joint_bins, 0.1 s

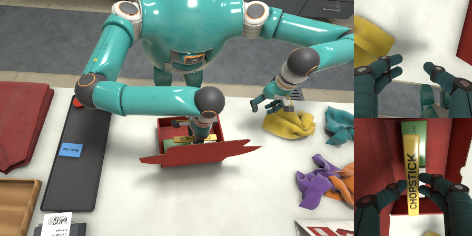R joints 119 46 -64 96 -83 101 78, 496 -32 118, 1 1 -100, -100 -1 -1, 18, tips 0 -18 145, 12 17 146, -12 16 146. L joints 106 84 -51 126 -74 100 -20, 416 226 136, 5 0 -100, -1 -100 0, 34, tips 0 26 145, 12 -25 146, -12 -25 147. Torso joints 349. Base. Camera 714 -162 742, -42 11 -90, 11 99 7

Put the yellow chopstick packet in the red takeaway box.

126 128 127 129 126 126 128 6 128 128 128 128 128 128 128 128 128 128 128 128 128 128 128 128 68 128 128 128 128 128 128 128 128 128 128 128 128 128
